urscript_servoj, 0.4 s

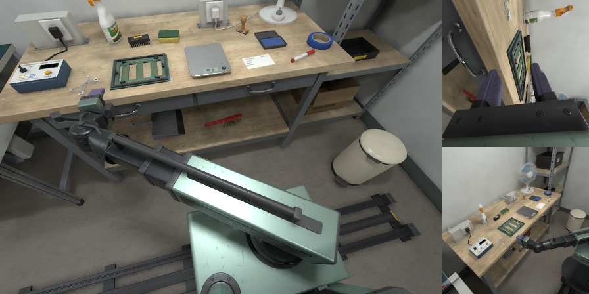R joints -53 56 90 -77 -54 -8, 561 434 840, 98 0 -18, 18 0 98, 48. Torso joints 403. Base. Camera 22 154 1270, 52 -12 -85, -23 -97 0
servoj([-0.9197, 0.056, 0.090, -1.3404, -0.9347, -0.1427])
rq_move(125)
set_torso([0.403])
set_base([0.000, 0.000, 0.0000])

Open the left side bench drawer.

servoj([-0.9202, 0.056, 0.090, -1.3535, -0.9338, -0.1344])
set_torso([0.381])
